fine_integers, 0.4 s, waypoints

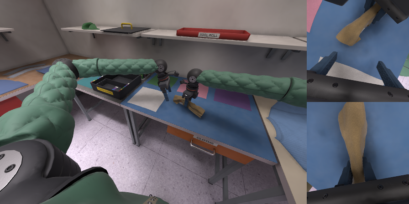R 719 39 791, 0 0 -100, 93 -37 0, 23. L 714 176 833, 5 -34 -94, -99 -15 0, 100. Base. Camera 140 37 1269, 69 31 -66, 41 -91 0
71902,3869,79139,25945,17692,24,2325,71351,17569,83320,21901,-18832,3863,9976,0,0,0

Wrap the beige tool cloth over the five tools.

71914,3901,79190,25940,17679,12,1269,71346,17567,83326,21901,-18833,3865,9976,3,4,0
